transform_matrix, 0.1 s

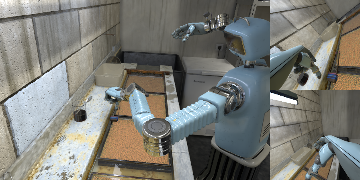R 505 -69 403, 33 67 -67, 91 -40 5, 108, tips 16 23 126, 25 155 127, 7 155 127, -11 156 122, -28 156 103. L 548 367 80, 21 6 -98, -98 3 -21, 26, tips 17 -54 128, 16 -124 127, 6 -69 81, -10 -62 71, -21 -60 62. Camera -255 896 612, 69 -59 -42, -63 -77 4
right matrix: 0.234 0.915 0.329 0.505 0.630 -0.400 0.666 -0.069 0.741 0.051 -0.670 0.403; gripper: 0.108; thumb: 0.016 0.023 0.126; index: 0.025 0.155 0.127; middle: 0.007 0.155 0.127; ring: -0.011 0.156 0.122; little: -0.028 0.156 0.103
left matrix: -0.013 -0.978 0.207 0.548 -0.998 0.026 0.057 0.367 -0.062 -0.206 -0.977 0.080; gripper: 0.026; thumb: 0.017 -0.054 0.128; index: 0.016 -0.124 0.127; middle: 0.006 -0.069 0.081; ring: -0.010 -0.062 0.071; little: -0.021 -0.060 0.062

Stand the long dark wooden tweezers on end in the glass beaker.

right matrix: 0.235 0.915 0.329 0.505 0.629 -0.401 0.666 -0.070 0.741 0.051 -0.670 0.403
left matrix: -0.144 -0.967 0.209 0.547 -0.976 0.174 0.132 0.363 -0.164 -0.185 -0.969 0.070; thumb: 0.016 -0.054 0.128; ring: -0.010 -0.063 0.071; little: -0.020 -0.060 0.063
